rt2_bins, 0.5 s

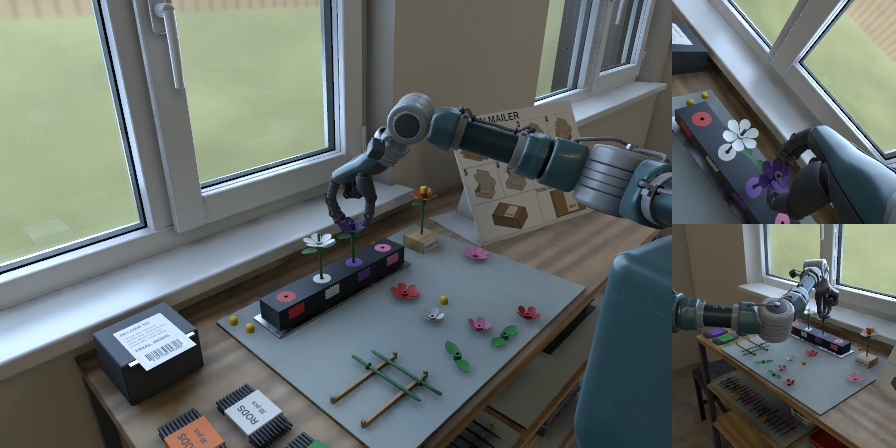R 694 -17 952, 1 0 -100, 82 57 1, 40, tips 15 19 125, 24 74 126, 6 73 126, -10 40 64, -21 39 57. Base. Camera -43 375 1329, 82 -40 -42, -45 -89 -3

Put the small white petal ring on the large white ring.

0 127 128 129 128 128 128 134 128 128 127 128 131 128 128 130 127 128 128 129 128 128 129 128 128 128
